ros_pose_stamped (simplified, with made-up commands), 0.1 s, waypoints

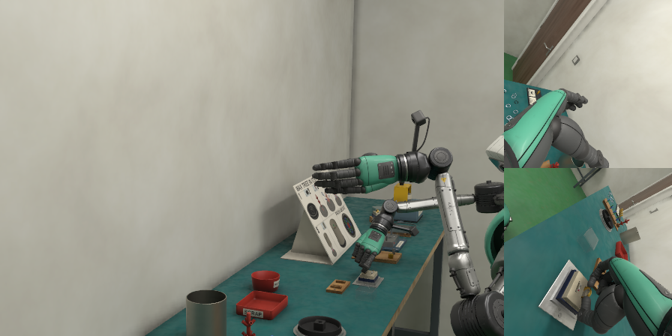R 566 -186 30, 33 8 -94, -11 99 5, 9, tips 17 30 106, 18 63 108, 7 44 67, -10 42 60, -22 41 55. L 440 447 468, 98 -15 -13, -15 -99 2, 96, tips 15 12 123, 21 -106 124, 4 -106 125, -13 -107 122, -28 -104 102. Base. Camera -75 1787 696, 46 -87 -16, -88 -47 1
right_pose: {position: {x: 0.5663, y: -0.1863, z: 0.0302}, orientation: {x: -0.051, y: 0.984, z: 0.034, w: 0.167}}
right_gripper: {position: 0.0085}
right_thumb: {thumb_x: 0.0174, thumb_y: 0.0298, thumb_z: 0.1064}
right_index: {index_x: 0.0183, index_y: 0.0626, index_z: 0.1080}
right_middle: {middle_x: 0.0066, middle_y: 0.0441, middle_z: 0.0672}
right_ring: {ring_x: -0.0100, ring_y: 0.0416, ring_z: 0.0604}
right_little: {little_x: -0.0217, little_y: 0.0407, little_z: 0.0547}
left_pose: {position: {x: 0.4396, y: 0.4470, z: 0.4680}, orientation: {x: 0.751, y: -0.053, z: 0.656, w: 0.056}}
left_gripper: {position: 0.0960}
left_thumb: {thumb_x: 0.0150, thumb_y: 0.0120, thumb_z: 0.1231}
left_index: {index_x: 0.0211, index_y: -0.1057, index_z: 0.1242}
left_middle: {middle_x: 0.0040, middle_y: -0.1062, middle_z: 0.1253}
left_ring: {ring_x: -0.0126, ring_y: -0.1069, ring_z: 0.1215}
left_little: {little_x: -0.0282, little_y: -0.1044, little_z: 0.1022}
base: {forward: 0.0000, left: 0.0000, turn_left: 0.000}

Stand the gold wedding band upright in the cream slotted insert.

right_pose: {position: {x: 0.5666, y: -0.1867, z: 0.0284}, orientation: {x: -0.050, y: 0.985, z: 0.036, w: 0.158}}
right_gripper: {position: 0.0057}
right_thumb: {thumb_x: 0.0174, thumb_y: 0.0325, thumb_z: 0.1052}
right_index: {index_x: 0.0186, index_y: 0.0594, index_z: 0.1068}
right_middle: {middle_x: 0.0066, middle_y: 0.0441, middle_z: 0.0682}
right_ring: {ring_x: -0.0106, ring_y: 0.0419, ring_z: 0.0595}
right_little: {little_x: -0.0210, little_y: 0.0408, little_z: 0.0542}
left_pose: {position: {x: 0.4399, y: 0.4471, z: 0.4678}, orientation: {x: 0.751, y: -0.053, z: 0.656, w: 0.056}}
base: {forward: -0.0001, left: 0.0000, turn_left: -0.001}
